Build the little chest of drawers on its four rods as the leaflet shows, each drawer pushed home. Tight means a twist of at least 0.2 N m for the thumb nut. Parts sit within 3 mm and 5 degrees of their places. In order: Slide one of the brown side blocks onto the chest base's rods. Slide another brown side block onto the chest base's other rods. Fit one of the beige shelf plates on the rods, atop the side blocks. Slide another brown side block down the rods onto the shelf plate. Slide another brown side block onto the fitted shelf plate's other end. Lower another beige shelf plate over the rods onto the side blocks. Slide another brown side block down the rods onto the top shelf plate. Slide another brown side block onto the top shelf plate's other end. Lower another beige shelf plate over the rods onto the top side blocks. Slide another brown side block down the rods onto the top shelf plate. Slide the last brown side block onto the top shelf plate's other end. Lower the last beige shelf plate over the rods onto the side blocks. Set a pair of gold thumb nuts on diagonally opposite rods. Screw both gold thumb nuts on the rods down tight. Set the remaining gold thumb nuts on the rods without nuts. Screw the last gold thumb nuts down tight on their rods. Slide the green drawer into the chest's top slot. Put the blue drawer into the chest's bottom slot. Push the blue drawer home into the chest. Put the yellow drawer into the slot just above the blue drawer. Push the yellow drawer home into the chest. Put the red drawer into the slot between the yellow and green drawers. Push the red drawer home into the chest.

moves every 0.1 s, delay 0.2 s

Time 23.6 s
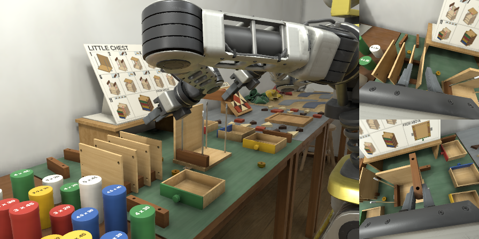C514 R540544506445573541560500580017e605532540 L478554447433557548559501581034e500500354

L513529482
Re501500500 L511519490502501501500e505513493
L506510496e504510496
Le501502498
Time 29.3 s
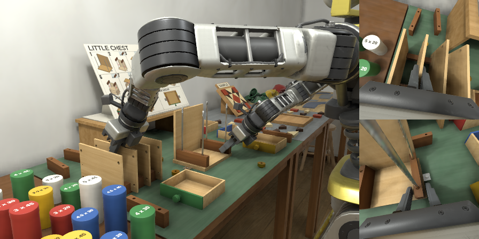C514 R541590505445573541560500580034e617544537 L453573446454582534560500580005e496502362

R523492480496489495500 L500451500
R520500482493483493500 L502447501500501502500
R511499497493480495500 L508451506499504506500e504483495
R502493513494480499500 L517458512498508512500
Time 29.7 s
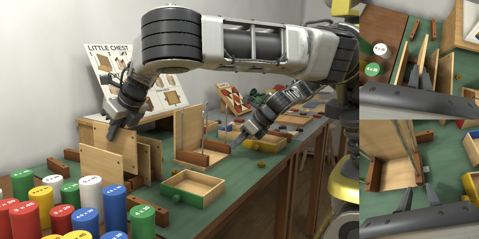C514 R550585497445578530549500587034e623541541 L453556446454582535560500580005e498497358

R498481528496482503500 L528468520497514520500
R497469536497485506500 L538476526497519527500
R497459536499487508500 L543482529497522530500
R496454533501489510500 L545487531496523531500
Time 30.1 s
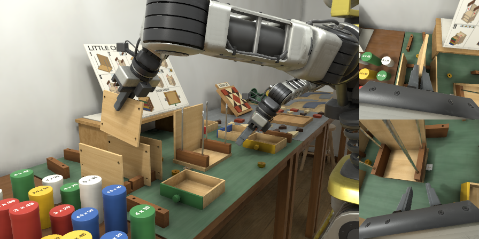C514 R551580505440580508523507597034e641525548 L462539452442571540570519568005e498492359

R493453529503490512500 L545494534496523531500
R490455527504490512500 L545500536497523532500
R483461528505491512500 L545504537497523532500e491505548
R478470529505493511500 L547506537496523531500
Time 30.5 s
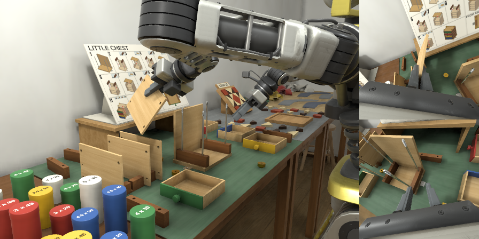C514 R548557520426567498503506600034e655512547 L485535469432539561569562537005e494493372

R480481524504496508500 L549505534496523531500
R486489516503498505500 L552504529497522531500
R493495508 L554505525497522531500
L553508523496522530500
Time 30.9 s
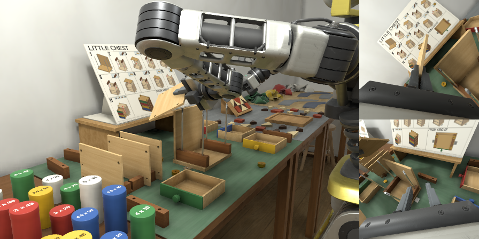C514 R540548529419558496495501600034e655510548 L503537482441517579545588515005e492496394

L545514520497518525500
L534518515498514519500e509507533
L520516509499509511500e508505523
L509510504499504505500e504503511
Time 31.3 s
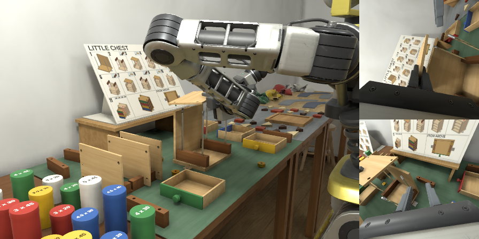C514 R539547531418557496495500600034e654510548 L524542492463501593507600502005e495499412

L503505501e500503502
hold
L499500500
hold
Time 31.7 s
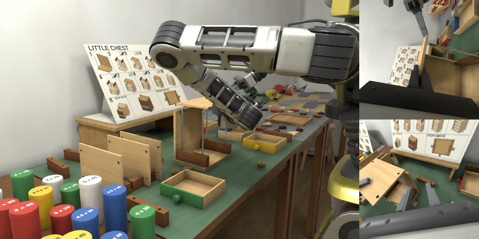C514 R539547531418558496495500600034e654510548 L528546494469500595500600500005e496501415

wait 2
L499501500
L499502501
L500503501
L500504500e499511496
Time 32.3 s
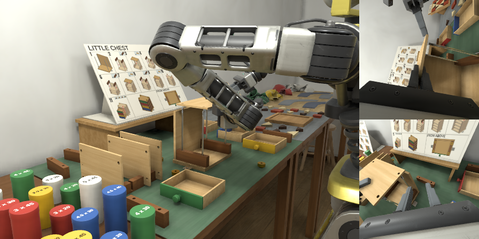C514 R539547531418558496495500600034e654510548 L528546494469500595500600500005e496501414

L500508500e497519491
L500514500e499519496
L500522500501500500500e501522500
L500530500e501532495
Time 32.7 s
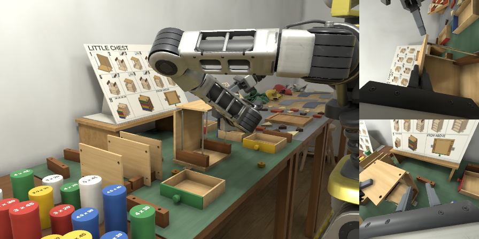C514 R539547531418558496495500600034e654511548 L528549494469500595500600500005e495507413

L500536499e502540489
L500537499e504537490
L501537500e507537490
L501536500e508537487
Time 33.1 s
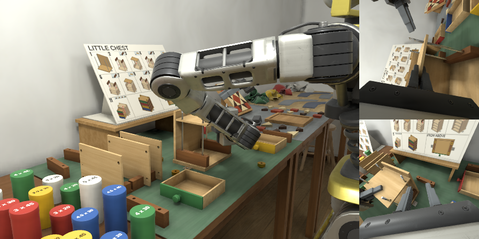C514 R539547531418558496495500600034e654510548 L528563494468499595500600501005e497523410

L500531499e508530487
L499525500e507520494
L500515500
L501508500499500500539
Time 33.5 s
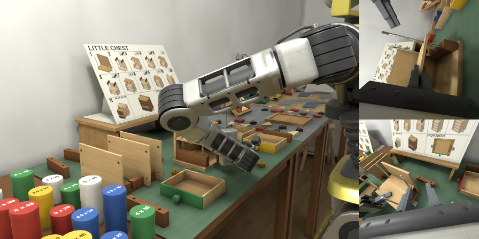C514 R539547531418558496495500600034e654510548 L528578494468499595500600501005e500536405

hold
hold
hold
hold
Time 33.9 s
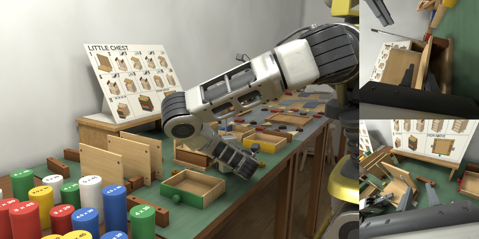C514 R539547531418558496495500600034e654510548 L528581494468500595500600500044e501537406

hold
R504503503496504498510 L501500495
R509508508491509496500 L503500489e500506487
R516514514485517492500 L506500480e500510478
R522519519480525489500 L508500473
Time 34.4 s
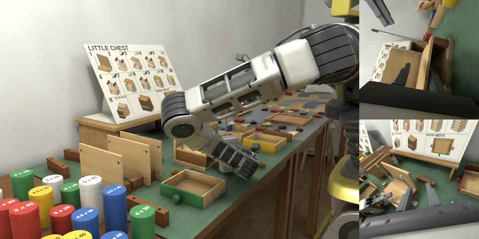C514 R540548532419559497499504600044e656510547 L528581493468500595500600500044e501538403

R525521521477529488500 L509499470
R526521522476531488500 L508496470e500506470
R526521521476533489500 L505486474
R527520519477534489500 L500475477
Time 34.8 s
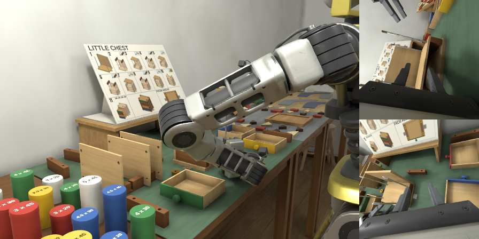C514 R551558541433574506545534583044e659510546 L532580479468500595500600500044e501541392

R527520518479534488500 L493468480
R526518517480535489500 L488469481e494480463
R525517515481536489500 L483484479e500486457
R525516513483537489500 L482502477501500500500e506494458
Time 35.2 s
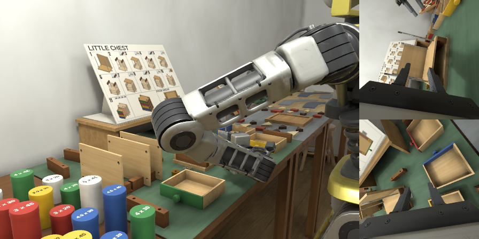C514 R561565549449586510580543542044e661510545 L531569471468500595500600500044e498533378

R524515512484537489500 L485511481e508499467
R524513511485537489500 L490512487e507501478
R523512510487538489500 L495507494e504501488
R522511509488539488500
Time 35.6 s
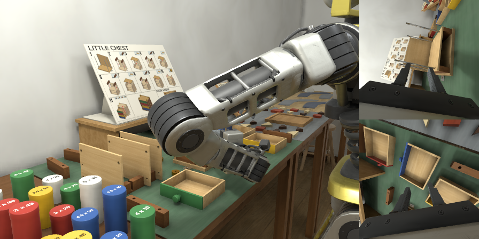C514 R572572555470595509593531481044e660510546 L524570462468500595500600500044e501532364

R522510507489539487500
R521509505491538487500e489499504
R519507504492538487500
R518505504494539486500
